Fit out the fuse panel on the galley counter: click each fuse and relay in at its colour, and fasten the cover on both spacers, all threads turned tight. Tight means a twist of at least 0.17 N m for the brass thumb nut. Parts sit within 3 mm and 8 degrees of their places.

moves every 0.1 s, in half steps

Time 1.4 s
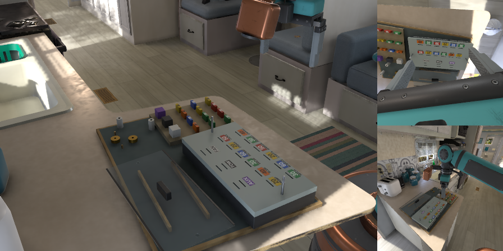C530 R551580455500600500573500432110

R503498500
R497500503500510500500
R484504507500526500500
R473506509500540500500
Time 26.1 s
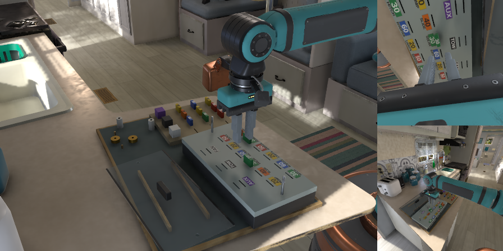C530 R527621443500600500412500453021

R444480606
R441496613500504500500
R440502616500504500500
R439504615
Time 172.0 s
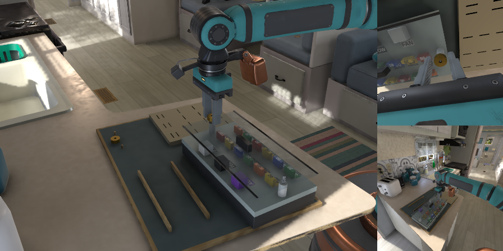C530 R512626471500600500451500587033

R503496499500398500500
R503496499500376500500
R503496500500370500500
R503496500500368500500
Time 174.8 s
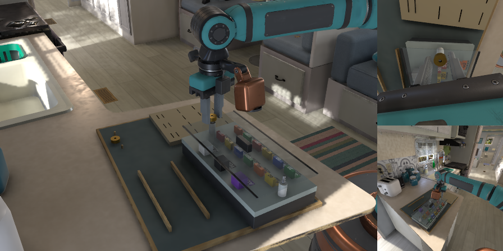C530 R512626471500600500571500570033

hold
hold
R503496500500500500467
hold
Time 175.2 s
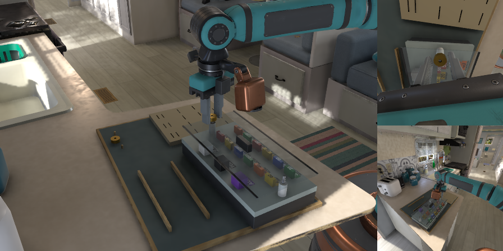C530 R512626471501600500571499571025

hold
hold
R503496500499524501500
R503496500499570501500
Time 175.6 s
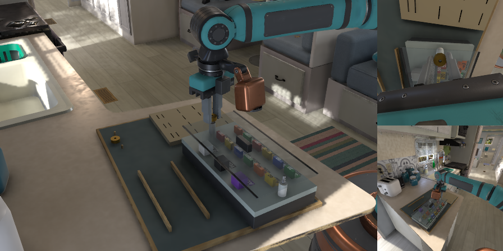C530 R512626471501600500571499570024

R503496500499612501500
R503496500500634503500
R502496501501640503500
R502496501499642502500
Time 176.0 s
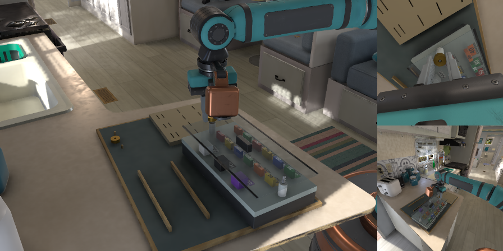C530 R512626471501600500599499517024

R502496500500644502500
R502496500500644502500
R503496501501644502500
R503496501501644502500
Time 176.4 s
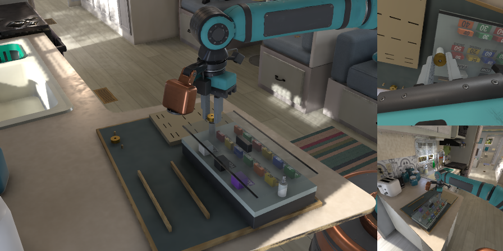C530 R512626471501600500572499431024

R503496500501644501500
R504496501502644501500
R504496500502644501500
R504498501502644500500
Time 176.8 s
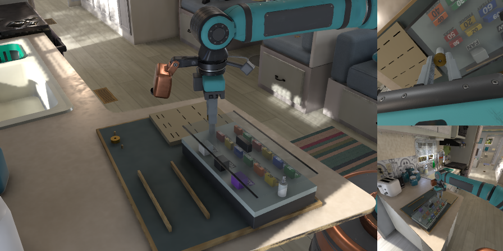C530 R512626471500600499497499400024

R504498500502644500500
R504498499502644500500
R504498500502644499500
R504498499502644499500
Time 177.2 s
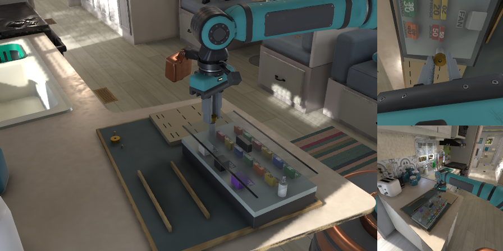C530 R512626471500600500424499435024

R503498500501644498500
R503498499501644498500
R502498499501644498500
R502498498500644500500
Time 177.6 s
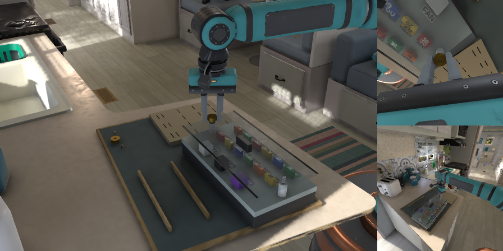C530 R512626471500600500401500513024

R504498499500644500500
R504498499500644500500
R502498499500618500500
R501498499500574500500
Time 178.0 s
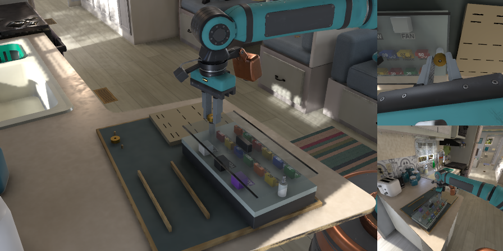C530 R512626471500600500434500575024

hold
hold
hold
hold
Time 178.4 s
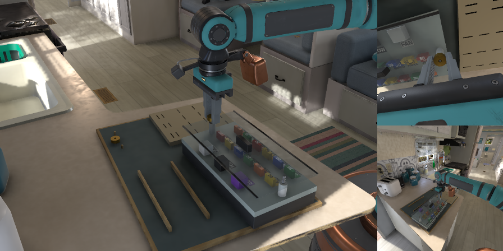C530 R512626471500600500453500588024

R503498499500500500510
R503496499500500500509
hold
hold
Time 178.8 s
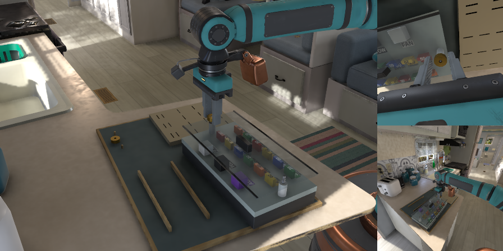C530 R512626471500600500453500588033

R504496502500492500500
R502496501500452500500
R503496499500408500500
R503496499500374500500
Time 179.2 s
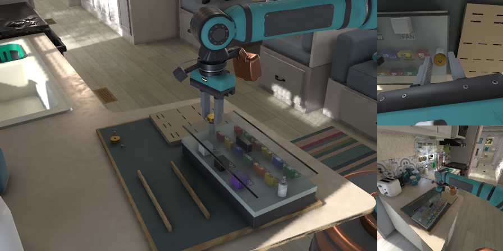C530 R512626471500600500428500570033

R503496500500360500500
R503496500500356500500
R503498501500356500500
R504498499500356500500
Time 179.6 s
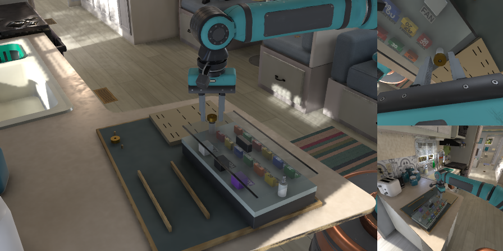C530 R512626471500600500400500495033

R504498500500356500500
R504496501500356500500
R502496501499356502500
R503496499499356502500
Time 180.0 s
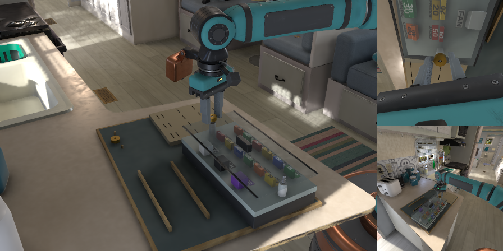C530 R512626471500600501429501429033

R503498500499356501500
R503498501500358500500
R503498501500358500500
R502496500500356500500
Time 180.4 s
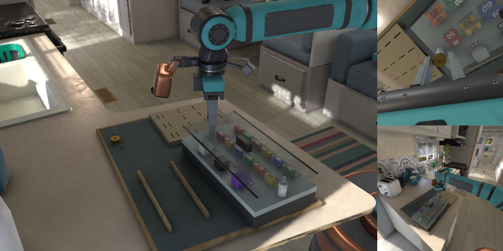C530 R512626471500600500515500401033

R504496500500356500500
R504496501498356500500
R504496502498356499500
R503498500498356499500
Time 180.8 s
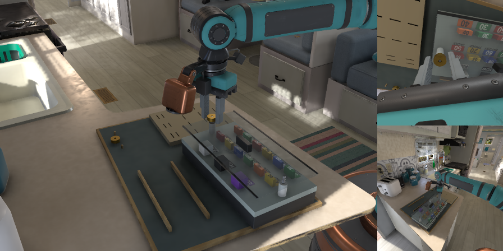C530 R512626471500600500577500436033

R503498500500356500500
R502498499500356500500
R502496501500356500500
R502496500500356500500
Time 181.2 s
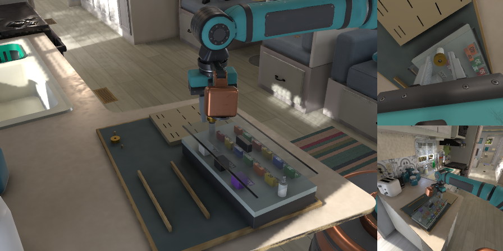C530 R512626471500600500599500514033

R504496501500364500500
R504496500500402500500
hold
R503498500
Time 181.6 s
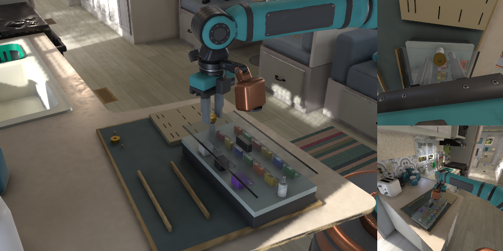C530 R512626471500600500572500570033

hold
hold
R503496500500500500467
hold
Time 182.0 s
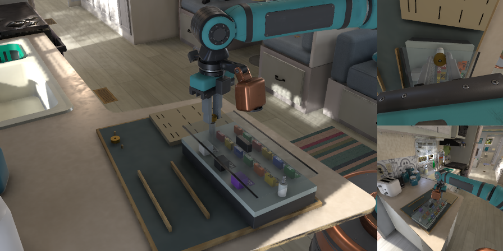C530 R512626471500600500571500571023

hold
hold
R503496500500508500500
R503496500500546500500
R503496500500592500500
